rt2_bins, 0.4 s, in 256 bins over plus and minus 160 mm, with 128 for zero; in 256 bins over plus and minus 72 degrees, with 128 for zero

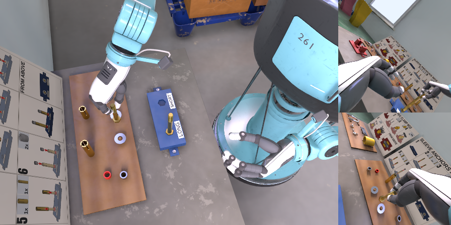R 592 -249 111, 1 0 -100, 100 4 1, 0, tips 15 35 124, 16 57 126, 7 44 65. L 459 9 123, 43 -91 0, -91 -43 0, 31, tips 15 -23 124, 21 -70 125, 4 -70 125. Base. Camera 722 67 720, -32 -32 -89, -74 68 3

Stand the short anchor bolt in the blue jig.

0 51 146 134 128 128 148 255 128 128 128 128 128 128 128 129 127 128 128 128 128 128 128 171 128 128 128 128 128 128 128 128 128 128 128 128
